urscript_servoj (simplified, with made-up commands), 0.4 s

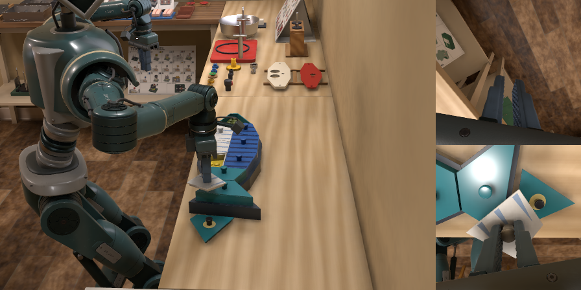R joints 57 102 -64 140 -91 81 53, 256 -365 117, 0 -1 -100, -24 -97 1, 16. L joints 77 84 -65 134 -83 100 -109, 306 323 182, 0 1 -100, -36 93 1, 12. Torso joints 363. Base. Camera -176 -1565 847, 32 83 -45, 92 -38 -4
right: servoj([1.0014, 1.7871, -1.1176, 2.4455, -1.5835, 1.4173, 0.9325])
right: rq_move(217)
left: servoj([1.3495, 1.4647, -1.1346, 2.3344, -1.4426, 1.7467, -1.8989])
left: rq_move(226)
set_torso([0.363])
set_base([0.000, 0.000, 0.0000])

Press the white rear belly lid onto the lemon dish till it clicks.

right: servoj([1.0926, 1.2304, -1.0194, 2.3892, -1.6086, 1.7518, 1.8443])
right: rq_move(255)
left: servoj([1.3498, 1.4660, -1.1343, 2.3338, -1.4416, 1.7462, -1.9003])
set_base([0.000, 0.000, 0.0002])
